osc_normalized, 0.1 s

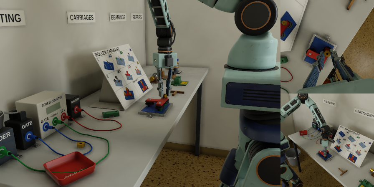R 373 -296 877, 0 0 -100, -73 -68 0, 24. Base. Camera 68 826 1206, 34 -90 -28, -94 -35 -3

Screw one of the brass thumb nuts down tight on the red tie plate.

[0.000, 0.000, 0.000, 0.004, 0.004, 0.010, 0.81, 0.000, 0.000, 0.000]
